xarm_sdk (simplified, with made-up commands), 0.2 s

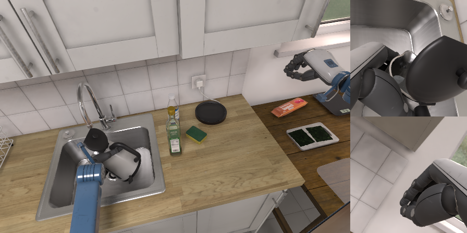R 635 -557 307, 73 -10 -68, 66 -14 73, 0, tips 21 58 176, 30 74 178, 6 72 177, -18 74 173, -39 77 155. L 858 263 5, 60 -66 -45, -33 -71 62, 119, tips 15 0 178, 30 -137 178, 6 -142 178, -18 -143 172, -40 -137 151. Camera 178 194 805, 66 -28 -70, -46 -89 -7
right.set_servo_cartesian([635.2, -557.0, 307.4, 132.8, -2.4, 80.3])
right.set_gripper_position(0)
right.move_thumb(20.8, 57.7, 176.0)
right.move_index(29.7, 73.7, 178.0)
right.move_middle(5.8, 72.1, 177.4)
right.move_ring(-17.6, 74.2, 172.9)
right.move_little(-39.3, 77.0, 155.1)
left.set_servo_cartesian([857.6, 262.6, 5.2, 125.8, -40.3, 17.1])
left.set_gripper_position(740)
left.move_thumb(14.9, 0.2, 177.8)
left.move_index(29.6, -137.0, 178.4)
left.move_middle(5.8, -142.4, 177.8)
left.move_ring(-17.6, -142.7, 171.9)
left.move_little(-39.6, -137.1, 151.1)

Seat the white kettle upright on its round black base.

right.set_servo_cartesian([634.7, -557.3, 307.4, 132.8, -2.4, 80.3])
right.move_thumb(21.2, 59.2, 175.1)
right.move_index(29.4, 71.4, 177.2)
right.move_ring(-17.6, 74.9, 172.9)
right.move_little(-39.2, 77.8, 155.1)
left.set_servo_cartesian([856.5, 263.3, 4.7, 120.7, -34.7, 19.7])
left.set_gripper_position(646)
left.move_thumb(22.2, -35.2, 179.7)
left.move_index(29.0, -117.9, 180.7)
left.move_middle(6.2, -129.5, 178.6)
left.move_ring(-17.4, -133.4, 173.3)
left.move_little(-38.9, -137.7, 150.8)
